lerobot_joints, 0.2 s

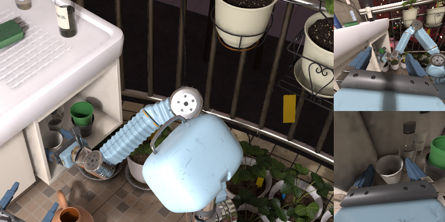R joints 17 33 48 126 40 -64 120, 607 -83 78, 96 -1 -29, -1 -100 0, 86. L joints 6 -25 -10 118 63 82 63, 333 186 337, 35 -93 -7, -89 -31 -32, 94. Torso joints 178. Camera -334 546 1432, 41 -53 -74, -77 -63 3
{"right_j1.pos": 17.1, "right_j2.pos": 33.4, "right_j3.pos": 48.4, "right_j4.pos": 126.2, "right_j5.pos": 40.3, "right_j6.pos": -64.0, "right_j7.pos": 119.7, "right_grip.pos": 91, "left_j1.pos": 6.0, "left_j2.pos": -25.1, "left_j3.pos": -9.9, "left_j4.pos": 118.1, "left_j5.pos": 63.3, "left_j6.pos": 81.8, "left_j7.pos": 63.3, "left_grip.pos": 100, "t1.pos": 177.9}

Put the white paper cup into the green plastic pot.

{"right_j1.pos": 17.1, "right_j2.pos": 35.2, "right_j3.pos": 47.6, "right_j4.pos": 124.8, "right_j5.pos": 38.0, "right_j6.pos": -64.2, "right_j7.pos": 120.2, "right_grip.pos": 91, "left_j1.pos": 6.0, "left_j2.pos": -25.1, "left_j3.pos": -9.9, "left_j4.pos": 118.1, "left_j5.pos": 63.3, "left_j6.pos": 81.9, "left_j7.pos": 63.3, "left_grip.pos": 100, "t1.pos": 177.9}
